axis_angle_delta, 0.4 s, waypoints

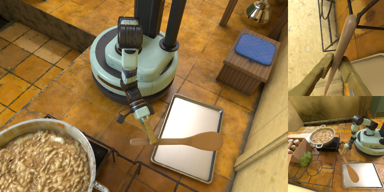R 348 288 193, 49 77 -40, -32 -26 -91, 11. Camera 659 366 924, -52 -23 -82, -50 86 8

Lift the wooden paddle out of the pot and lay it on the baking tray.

position: -7.5 5.4 -7.7; rotation: -0.18 0.27 0.95 27.5; gripper: 0.0
